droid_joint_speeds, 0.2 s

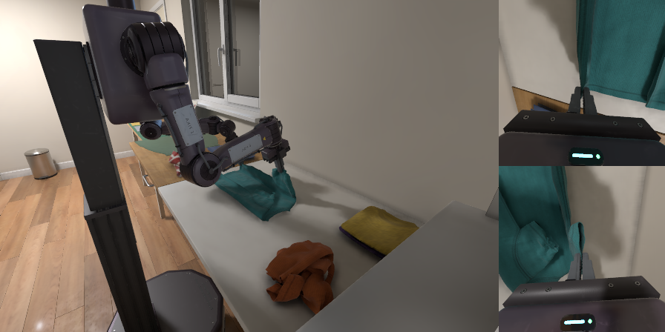R joints 8 8 -8 98 -45 -82 -35, 526 -160 921, 34 -1 -94, 94 -2 34, 3. L joints 8 17 -23 91 -32 -71 -33, 515 144 855, 34 0 -94, -94 0 -34, 5. Torso joints 854. Base. Camera -75 -808 1305, 52 76 -39, 83 -57 -1

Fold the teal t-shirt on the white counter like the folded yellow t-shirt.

[-0.39, 0.60, -0.43, 0.57, 0.34, 0.39, 0.33, 0.96, -0.12, 0.46, -0.47, 0.34, 0.55, 0.31, 0.11, 0.95, 0.000, 0.000, 0.000, 0.00]
